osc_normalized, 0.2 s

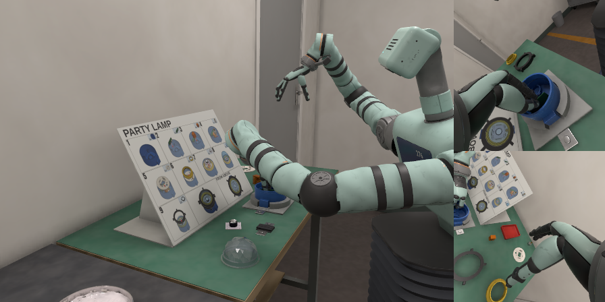R 418 -374 293, 0 0 -100, 100 0 0, 81, tips 13 -10 103, 18 89 104, 3 90 105. L 521 -113 55, -11 -2 -99, 41 91 -6, 0, tips 14 -33 105, 18 -43 106, 4 -43 106. Camera 582 876 401, 5 -97 -23, -100 -5 -1

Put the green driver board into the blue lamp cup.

[0.000, 0.000, 0.000, 0.000, 0.000, 0.000, -1.00, 0.000, 0.000, 0.000, 0.000, 0.000, 0.000, 0.000, 0.000, 0.000, 0.006, -0.005, -0.006, -0.006, -0.008, 0.001, 1.00, 0.000, 0.000, 0.000, 0.000, 0.000, 0.000, 0.000, 0.000, 0.000]
